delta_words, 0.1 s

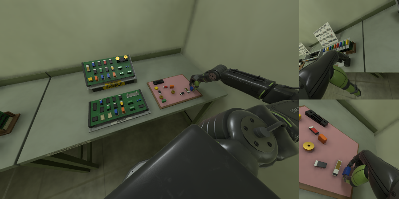R 305 501 520, 0 100 -1, -24 1 97, 13, tips 15 26 125, 15 65 125, 7 44 74, -10 40 66, -21 39 59. L -552 261 33, 1 100 0, 74 -1 -67, 96, tips 15 12 123, 21 -106 124, 4 -106 125, -13 -107 122, -28 -104 102. Base. Head -36 51. Camera 524, 0 77 63, 100 0 0

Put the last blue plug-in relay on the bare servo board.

R left 2 up 25 near 1 close 13t501512497i502490497m500500497r500500498l501500497 L right 0 B500500500
